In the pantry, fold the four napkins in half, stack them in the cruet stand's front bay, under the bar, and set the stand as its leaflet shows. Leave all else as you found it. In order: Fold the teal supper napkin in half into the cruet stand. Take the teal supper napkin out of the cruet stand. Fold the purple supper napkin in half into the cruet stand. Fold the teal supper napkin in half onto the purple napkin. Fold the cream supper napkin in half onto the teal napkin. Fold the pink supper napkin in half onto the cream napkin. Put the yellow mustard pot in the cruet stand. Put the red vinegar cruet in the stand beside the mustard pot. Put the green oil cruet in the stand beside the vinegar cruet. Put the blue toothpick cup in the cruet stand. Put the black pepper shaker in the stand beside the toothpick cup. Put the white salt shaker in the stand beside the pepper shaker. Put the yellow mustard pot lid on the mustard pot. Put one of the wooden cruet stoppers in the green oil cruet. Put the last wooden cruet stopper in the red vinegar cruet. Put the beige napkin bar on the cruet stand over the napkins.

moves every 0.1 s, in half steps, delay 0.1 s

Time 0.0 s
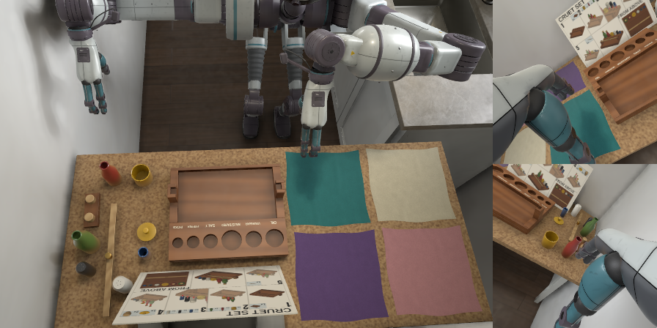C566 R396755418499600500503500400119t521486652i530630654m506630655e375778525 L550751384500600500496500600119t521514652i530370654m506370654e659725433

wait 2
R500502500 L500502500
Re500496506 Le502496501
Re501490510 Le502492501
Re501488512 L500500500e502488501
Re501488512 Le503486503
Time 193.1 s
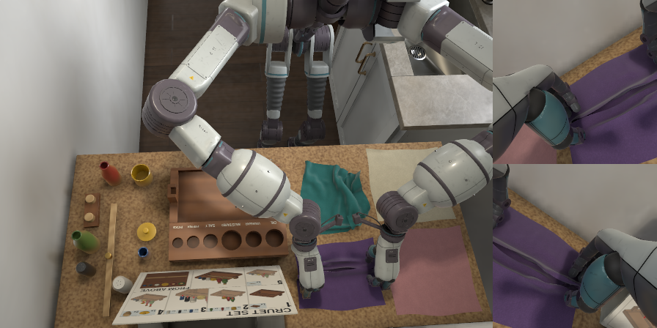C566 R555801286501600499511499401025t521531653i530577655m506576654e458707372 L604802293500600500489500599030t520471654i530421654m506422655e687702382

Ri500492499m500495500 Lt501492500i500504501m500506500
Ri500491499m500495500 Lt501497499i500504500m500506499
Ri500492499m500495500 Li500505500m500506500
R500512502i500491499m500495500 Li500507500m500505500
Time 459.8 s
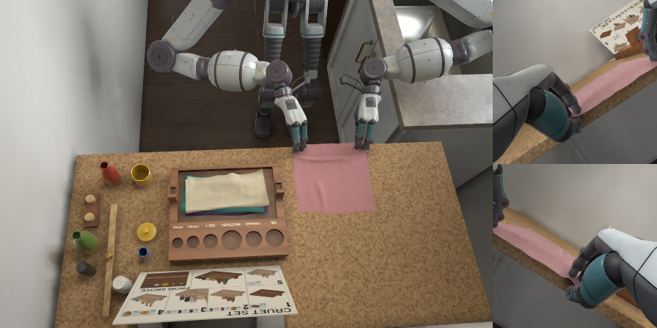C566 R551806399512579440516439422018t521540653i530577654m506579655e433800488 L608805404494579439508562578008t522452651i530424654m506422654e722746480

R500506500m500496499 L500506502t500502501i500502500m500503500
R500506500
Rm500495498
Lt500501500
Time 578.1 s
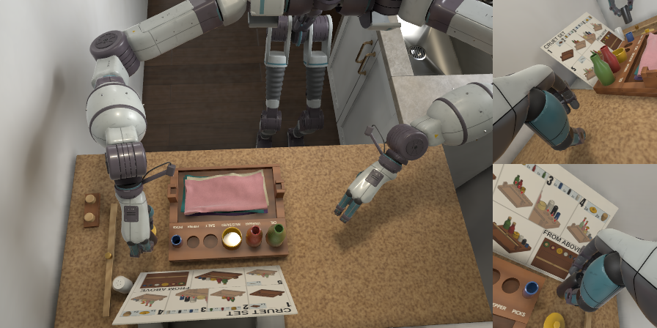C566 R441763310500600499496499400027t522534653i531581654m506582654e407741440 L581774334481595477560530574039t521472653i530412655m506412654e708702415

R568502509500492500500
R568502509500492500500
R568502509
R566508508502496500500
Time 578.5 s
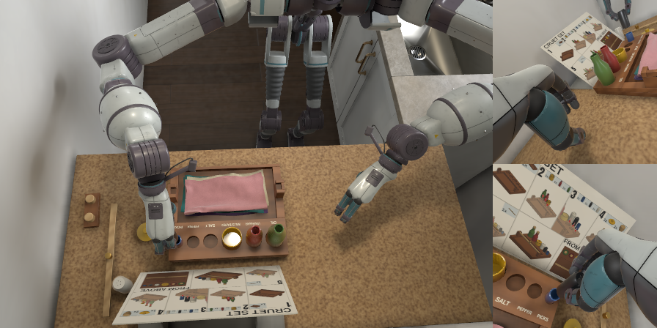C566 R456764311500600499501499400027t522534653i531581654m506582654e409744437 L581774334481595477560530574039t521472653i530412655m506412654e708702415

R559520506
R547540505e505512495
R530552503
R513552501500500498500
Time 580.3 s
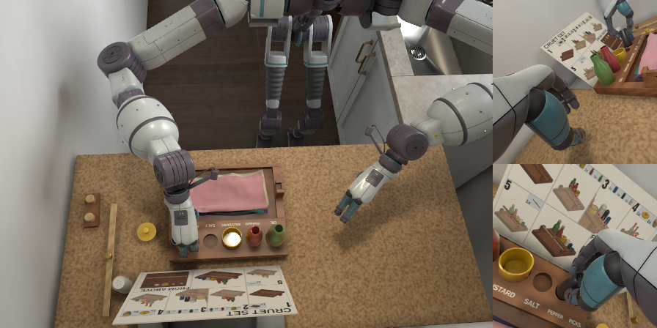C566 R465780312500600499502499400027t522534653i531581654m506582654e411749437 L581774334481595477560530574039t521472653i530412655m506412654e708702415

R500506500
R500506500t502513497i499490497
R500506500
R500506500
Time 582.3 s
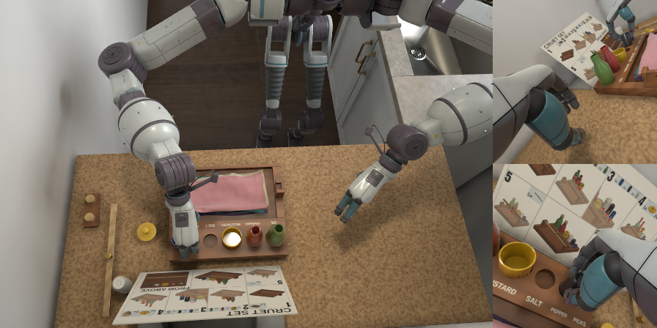C566 R465785312500600499502499400027t523534653i530581654m506582654e411751437 L581774334481595477560530574039t521472653i530412655m506412654e708702415

R500500500
hold
hold
hold
hold
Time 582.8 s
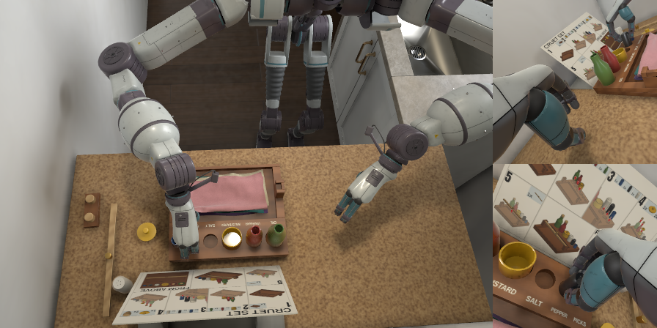C566 R465785312500600499502499400028t522533653i530581654m506582654e411751437 L581774334481595477560530574039t521472653i530412655m506412654e708702415

hold
Rt500513497i499492498
Rt500506499i500496499m500498499
Rt500499500i501500500m500501500
Ri500501500
Rm500501500
Rt500499500i499501500m500501500
Rt500498500i500502500m500502500
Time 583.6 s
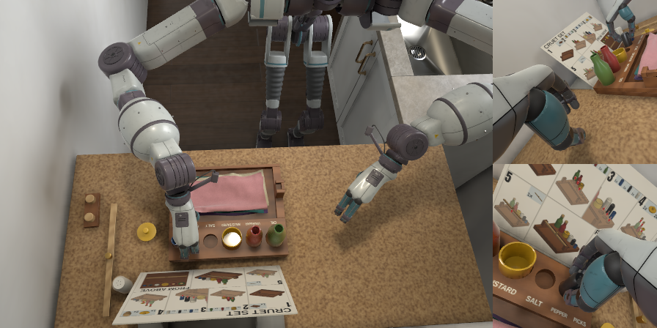C566 R465785312500600499502499400031t522532653i530583654m506583654e411751437 L581774334481595477560530574039t521472653i530412655m506412654e708702415

Rt500494500i500506500m500506500
Rt499492500i500510500m500509500
Rt499490500i500511500m500511500
Rt499489500i500511500m500511500
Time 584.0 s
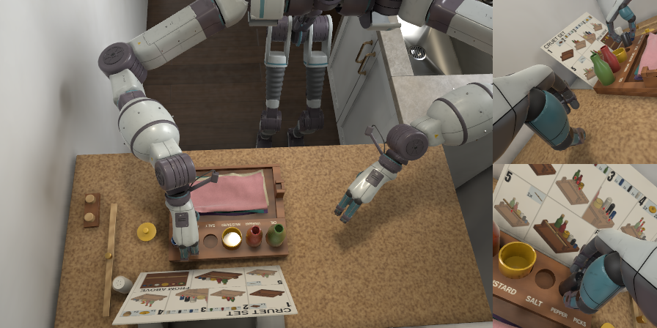C566 R465785312500600499502499400045t522525653i530591654m506591654e411751437 L581774334481595477560530574039t521472653i530412655m506412654e708702415

Rt500492500
hold
hold
hold
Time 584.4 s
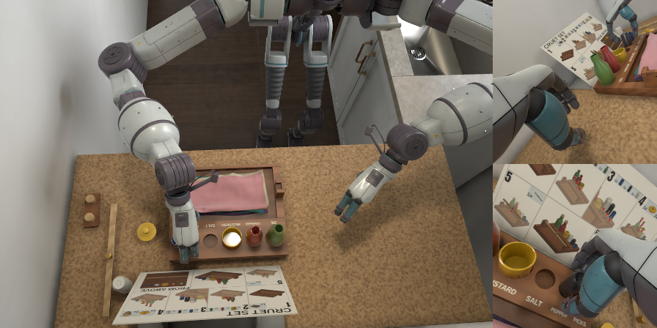C566 R465785312500600499502499400063t521516653i530599654m506600654e411751437 L581774334481595477560530574039t521472653i530412655m506412654e708702415

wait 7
R500494500
R500484500
R500472500
R498462500
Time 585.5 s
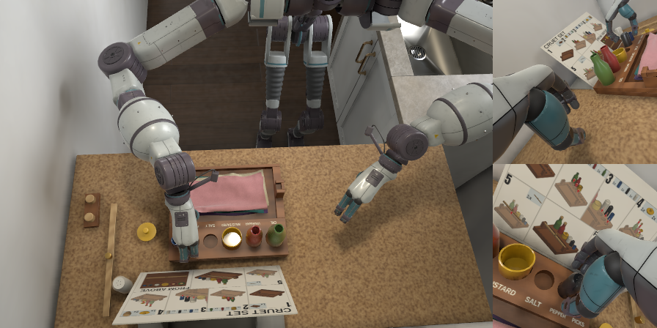C566 R465782312500600499502499400063t521516653i530599654m506600654e411750437 L581774334481595477560530574039t521472653i530412655m506412654e708702415

R490454502
R480450501500502500500
R459462494500506500500
R445480485500510500500
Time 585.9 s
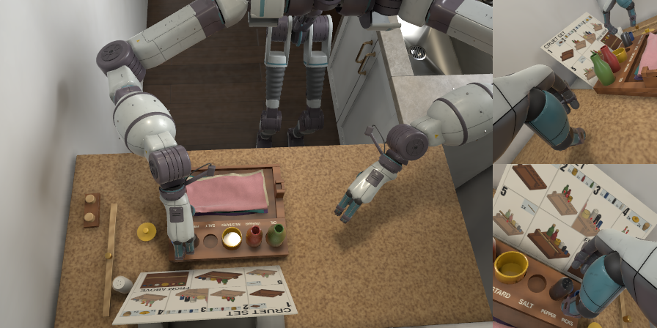C566 R461772312500600499500499400063t521516653i530599654m506600654e410747437 L581774334481595477560530574039t521472653i530412655m506412654e708702415

R435494481500512500500
R435496479500512502500
R435498479499512502500
R436498477498514500500e497490503
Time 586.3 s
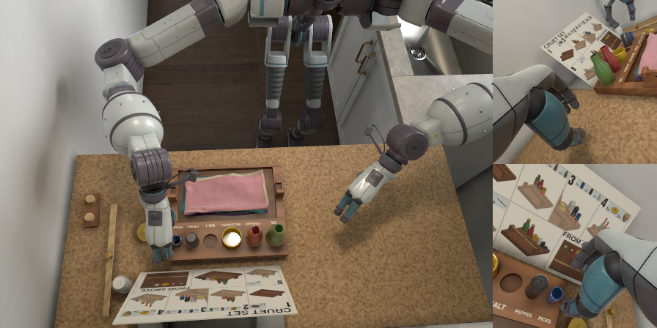C566 R447771308500600499492499400063t521516653i530599654m506600654e410746437 L581774334481595477560530574039t521472653i530412655m506412654e708702415

R436498477498514500500
R436498475500512500500
R437502473500512502500
R437502471499512502500
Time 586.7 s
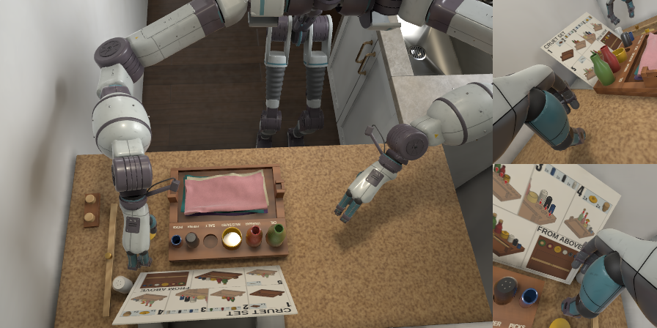C566 R434771303500600499482499402063t521516653i530599654m506600654e410745436 L581774334481595477560530574039t521472653i530412655m506412654e708702415

R439504470499512502500
R440506468498512500500
R447510462500512500500
R453514454500510502500
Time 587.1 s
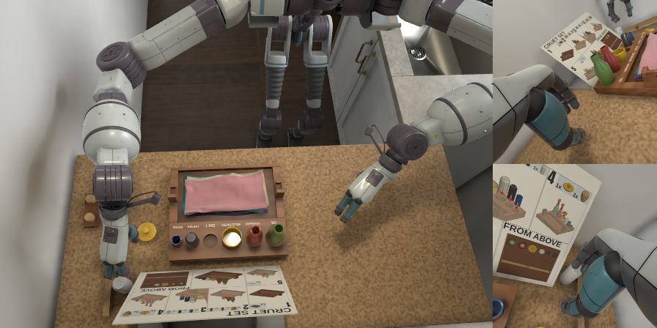C566 R421772296500600499474499403063t521516653i530599654m506600654e413746432 L581774334481595476560530574039t521472653i530412655m506412654e708702415

R469518444499510502500
R483518440499508502500e533502450
R495520448e530500457
R498518459499502502500
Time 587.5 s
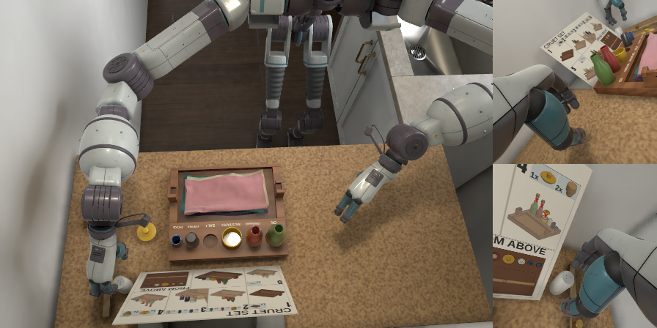C566 R416776285500600500469500405063t521516653i530599654m506600654e419746422 L581774334482595477560530574039t521472653i530412655m506412654e708703415

R502518475
R503516487498502500500
hold
hold
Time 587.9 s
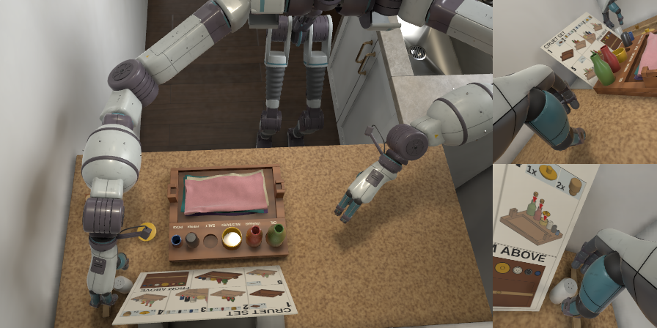C566 R416779281500600499468499405063t521516653i530599654m506600654e422747419 L581774334481595477560530574039t521472653i530412655m506412654e708703415

R500500500
hold
hold
R500508500
R500516500
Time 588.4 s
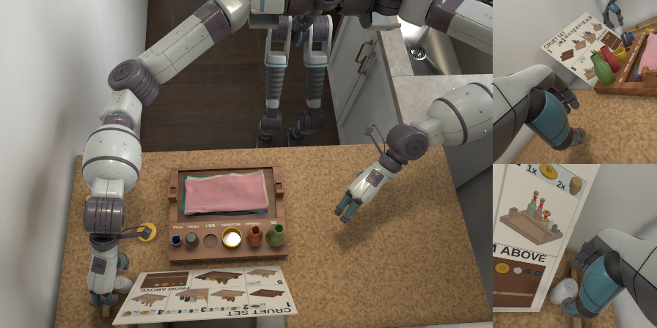C566 R416780281499600499468498405063t521516653i530599654m506600654e422748419 L581774334481595477560530574039t521472653i530412655m506412654e708702415

R500524500
R500528500
R500532500
R500530498
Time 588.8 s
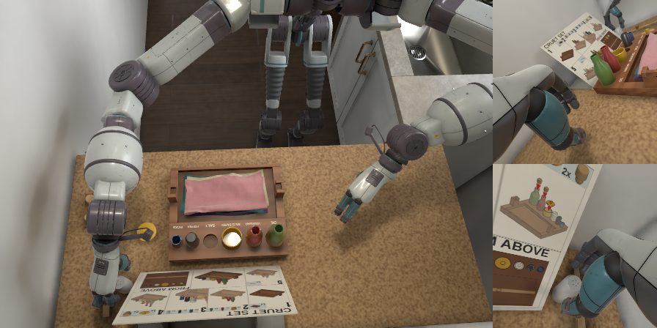C566 R416785281499600499468499405063t521516653i530599654m506600654e422750419 L581774334481595477560530574039t521472653i530412655m506412654e708703415

R500526498
R500522500
hold
R500504500
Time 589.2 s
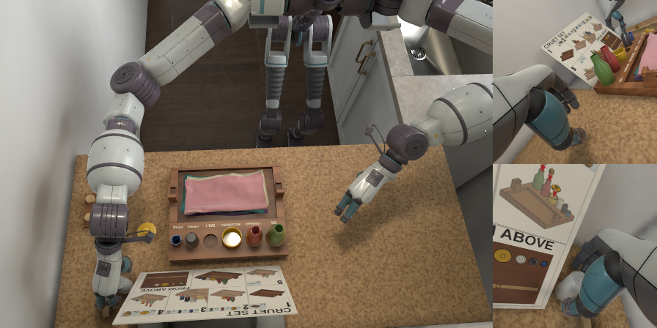C566 R416790281499600499468499405063t521516653i530599654m506600654e422752420 L581774334481595477560530574039t521472653i530412655m506412654e708703415

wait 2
Rt500504500i500498500m500498500
Rt500508500i500495500m500495500
Rt500507500
Rt500505500i500495500m500495500
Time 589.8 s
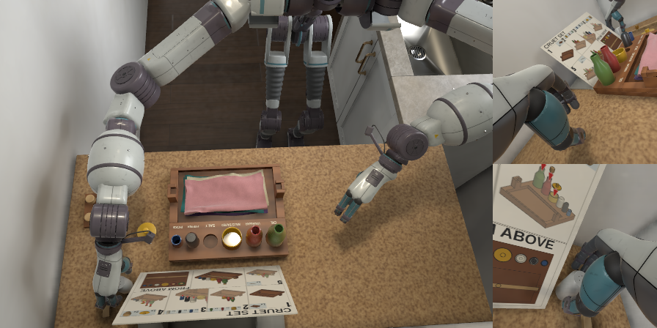C566 R416790281499600499468498405053t522522653i530596654m506596654e422752420 L581774334481595477560530574039t521472653i530412655m506412654e708703415

Rt500504500i500495500m500495500
Ri500495500m500495500
Rt500503500i500495500m500495500
Rt500504500i500495500m500495500
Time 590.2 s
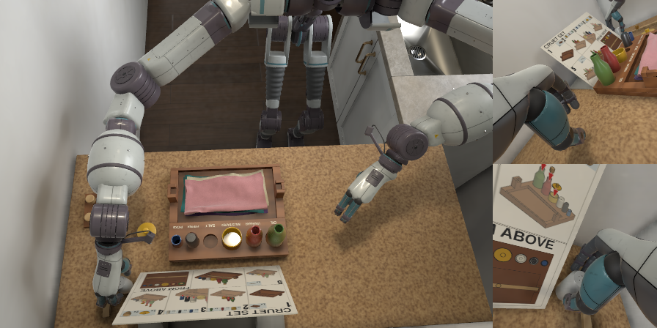C566 R416790281499600499468498405044t522526653i530590654m506590654e422752420 L581774334481595477560530574039t521472653i530412655m506412654e708703415

Rt500504500i500496500m500495500
Rt500504500i500495500m500495500
Rt500505500i500495500m500495500
Rt500503500i500499500m500499500
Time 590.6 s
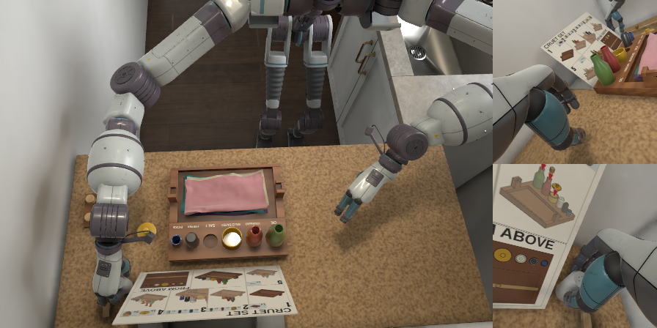C566 R416789281499600499468498405036t522529654i530585655m506585655e422752420 L581774334481595477560530574039t521472653i530412655m506412654e708703415

Rt500509498i500496499m500499499
Rt501514496i499493498m500497498
Rt501515496i499491497m500495498
Rt501515496i499489497m500493498
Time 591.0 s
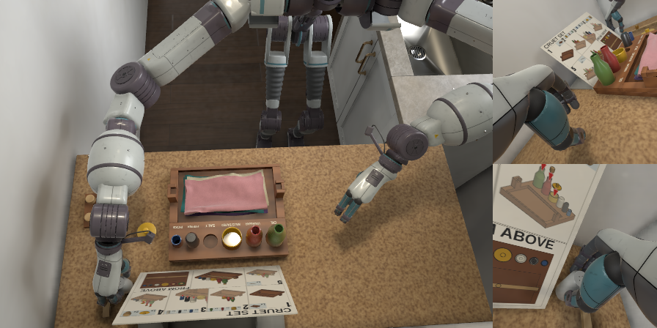C566 R416790281499600499468498405034t522531653i530585654m505585654e422752420 L581774334481595477560530574039t521472653i530412655m506412654e708703415

Rt501515497
hold
Ri500490498
R500498500
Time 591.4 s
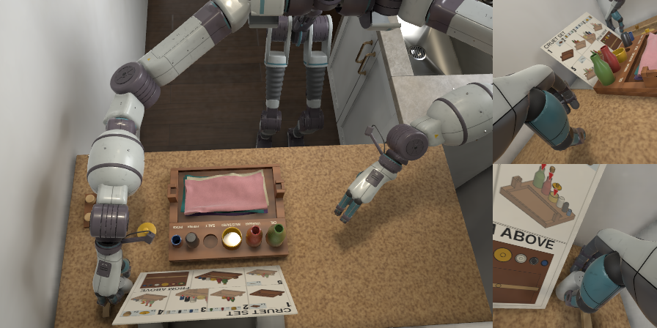C566 R416790281499600499468498405033t522531653i530585654m505585654e422752420 L581774334481595477560530574039t521472653i530412655m506412654e708703415

R498492500
R498484500
R499474502
R499464504
R499452513
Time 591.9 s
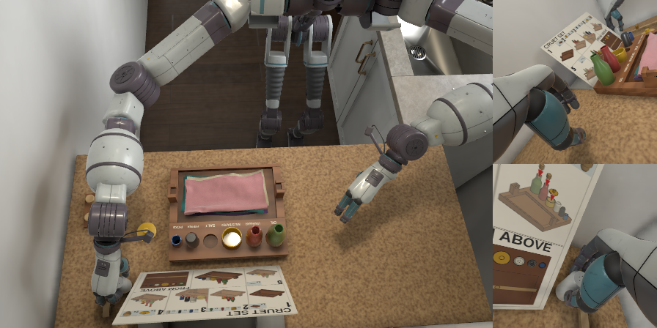C566 R416786281499600499468498405033t522531653i530585654m505585654e422750420 L581774334481595477560530574039t521472653i530412655m506412654e708703415

R499444521500498500500
R500444531e477476522
R500448539502496500500
R503454545502496500500
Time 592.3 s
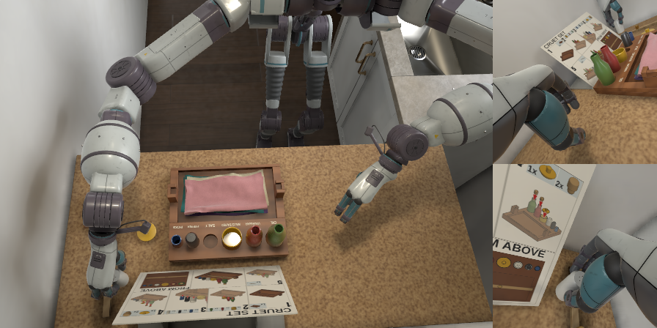C566 R416775286499600498469498405033t522531653i530585654m505585654e418746424 L581774334481595477560530574039t521472653i530412655m506412654e708702415

R509458545500494500500
R520464547500492500500
R530466544502490500500
R537470542501488498500
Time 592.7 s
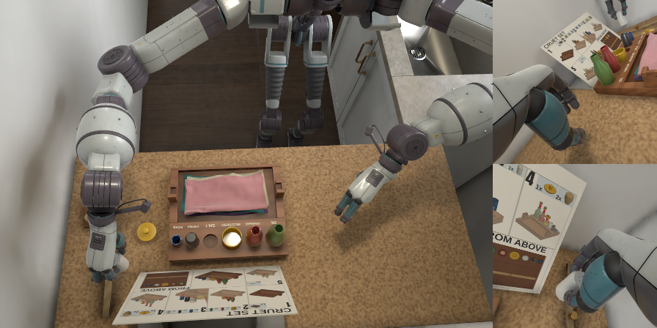C566 R419767296499600498473498404033t522531653i530585654m505585654e412744432 L581774334481595477560530574039t521472653i530412655m506412654e708703415

R543472541501488498500
R547478538502488500500t500515497
R550480533502488500500
R554484527502488500500e492490510
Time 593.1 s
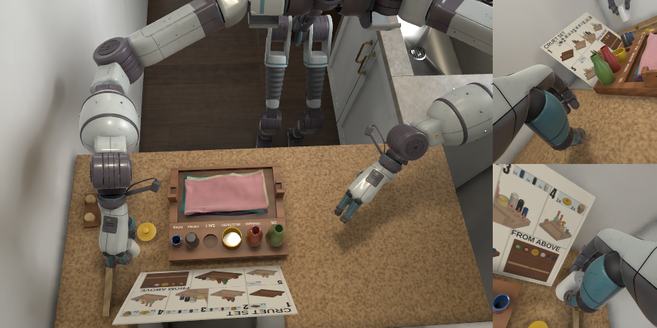C566 R428761304499600498481498402033t522531653i530584654m505585654e409742436 L581774334481595477560530574039t521472653i530412655m506412654e708703415

R557484523501488498500
R559486520501488498500
R562488517500488498500
R563490513500488500500
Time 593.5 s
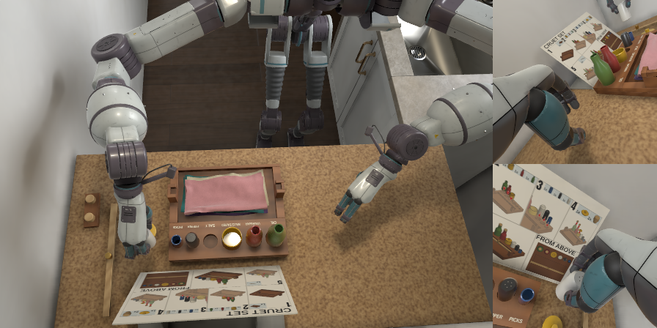C566 R440758308500600499490499401033t521531653i530584654m505585654e409741437 L581774334481595477560530574039t521472653i530412655m506412654e708703415

R561490511502490500500
R561492511502490500500
R563494511500492500500
R562498509500494500500
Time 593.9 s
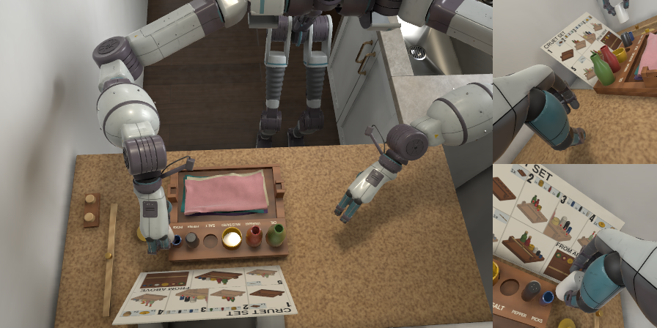C566 R453757310500600499497499400033t521531653i530584654m505585654e410743434 L581774334481595477560530574039t521472653i530412655m506412654e708703415

R564500507501494498500e510502483
R564504507501494498500
R561508505500496500500
R561516505500498500500
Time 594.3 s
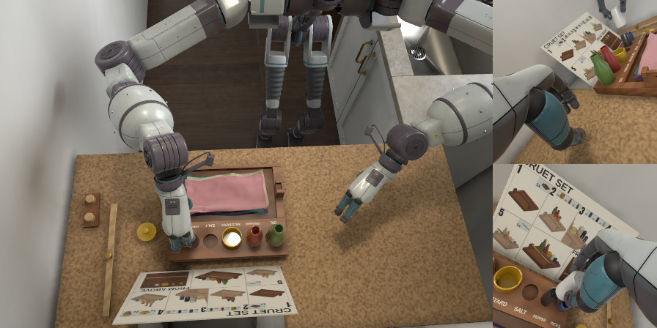C566 R466757312500600499501499400033t521531653i530584654m505585654e413744431 L581774334481595477560530574039t521472653i530412655m506412654e708703415

R557522504500498500500
R544536503
R528552503
R513560501
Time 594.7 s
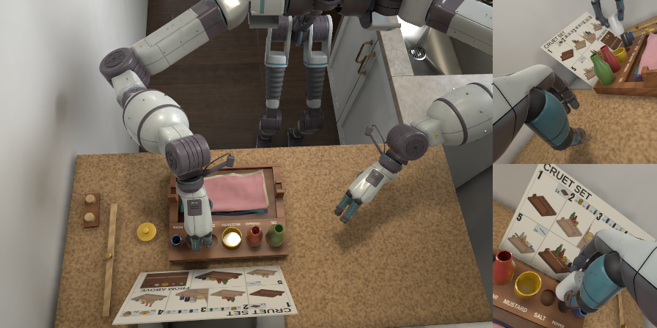C566 R477764312500600499502499400033t521531653i530584654m505585654e415748428 L581774334481595477560530574039t521472653i530412655m506412654e708703415

R506560500
R502554500
R500542500
R500528500e494500510
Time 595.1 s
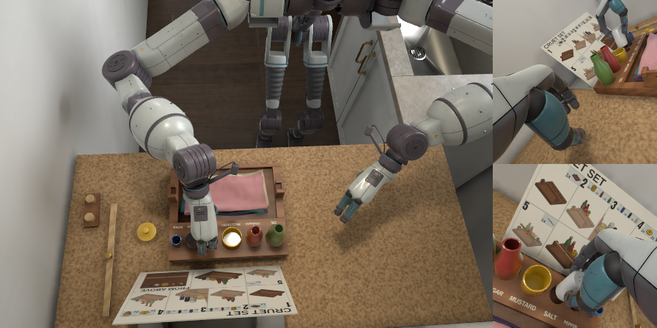C566 R478776312500600499502499400033t521531653i530584654m505585654e415752430 L581774334481595477560530574039t521472653i530412655m506412654e708703415

R500518502e496498507
hold
hold
hold
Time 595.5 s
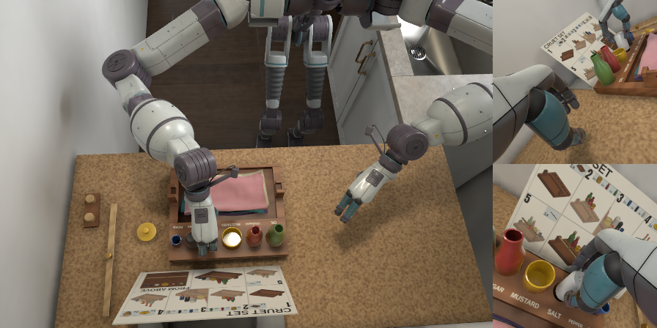C566 R478779313500600499502499400033t521531653i530584654m505585654e414752431 L581774334481595477560530574039t521472653i530412655m506412654e708702415

hold
R502500500
R504502499
R504504499
R502506500
R500508500
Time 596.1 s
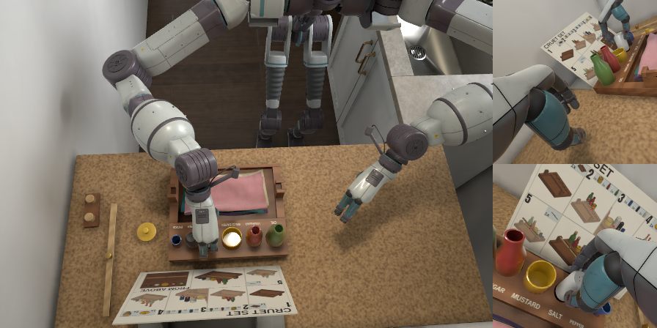C566 R479780312500600499502499400033t521531653i530584654m505585654e415752431 L581774334481595477560530574039t521472653i530412655m506412654e708702415

R500508500
R500506500
R500506500
R500506500
